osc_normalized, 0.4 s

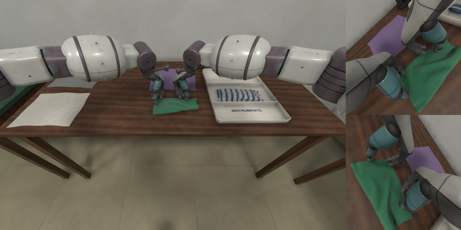R 806 -59 827, -27 -21 -94, 76 55 -34, 26, tips 22 35 153, 30 80 154, 6 82 154. L 785 87 832, -36 5 -93, -91 20 36, 50, tips 21 -23 153, 30 -93 154, 6 -93 155. Base. Head 0 49. Camera 232 0 1322, 66 0 -75, 0 -100 0

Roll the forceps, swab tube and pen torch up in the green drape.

[0.000, -0.003, -0.017, 0.000, 0.000, 0.000, 0.72, 0.006, 0.015, -0.003, 0.000, -0.001, 0.000, 0.000, -0.004, 0.009, 0.000, 0.000, 0.000, 0.000, 0.000, 0.000, 0.12, 0.000, 0.000, 0.000, 0.000, 0.000, 0.000, 0.000, 0.000, 0.000, 0.000, 0.000, 0.000, 0.000, 0.000]
